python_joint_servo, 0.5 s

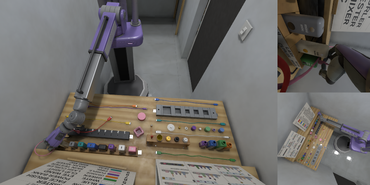R joints 17 76 268 -72 -42 20, 826 -397 104, -15 -83 -53, 97 -23 8, 0, tips 16 37 104, 19 57 104, 7 32 70, -8 29 64, -17 31 57. Torso joints 692. Base. Camera 1065 105 891, -55 4 -83, 9 100 -2
arm.servo_j([0.297, 1.334, 0.268, -1.251, -0.728, 0.350])
arm.gripper.move(0.000)
arm.move_thumb(0.016, 0.037, 0.104)
arm.move_index(0.019, 0.057, 0.104)
arm.move_middle(0.007, 0.032, 0.070)
arm.move_ring(-0.008, 0.029, 0.064)
arm.move_little(-0.017, 0.031, 0.057)
torso.move(0.692)
base.move(0.000, 0.000, 0.000)

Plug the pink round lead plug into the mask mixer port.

arm.servo_j([0.297, 1.335, 0.268, -1.254, -0.729, 0.349])
arm.move_thumb(0.016, 0.034, 0.105)
arm.move_index(0.019, 0.060, 0.103)
arm.move_middle(0.007, 0.033, 0.070)
arm.move_ring(-0.009, 0.029, 0.064)
